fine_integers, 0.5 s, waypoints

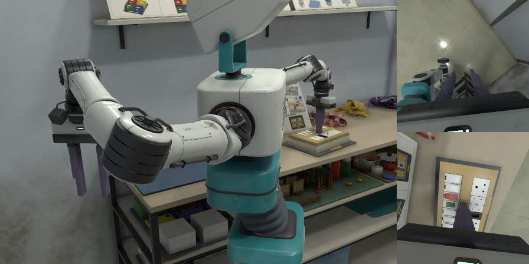R -198 -773 68, 0 0 -100, -77 64 0, 0. L 330 329 256, 0 0 -100, 99 12 0, 44. Base. Camera -105 1020 634, 25 -92 -31, -97 -25 -4
-19842,-77299,6754,-13311,28435,12,0,33048,32947,25562,20775,23538,-40,4439,0,0,0

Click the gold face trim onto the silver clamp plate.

-19959,-77020,6123,-13227,28454,53,0,33083,32938,25527,20769,23536,-79,4439,1,1,0
